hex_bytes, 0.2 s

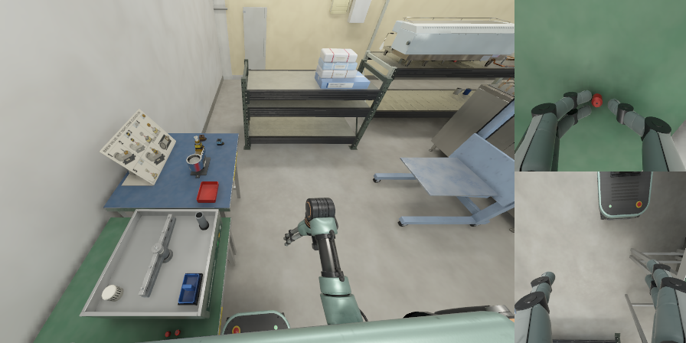R 192 707 278, 0 100 0, -100 0 -7, 126, tips 0 -75 146, 12 74 147, -12 74 147. L -671 879 -196, 0 100 0, -94 0 -34, 22, tips 0 19 144, 12 -20 146, -12 -20 146. Base. Camera 1661, 0 74 68, 100 0 0

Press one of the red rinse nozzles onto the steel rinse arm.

7FC80080280080080000080080080080080080080080080080580081C800800800C8A80082980D8007F1803800800800800800800
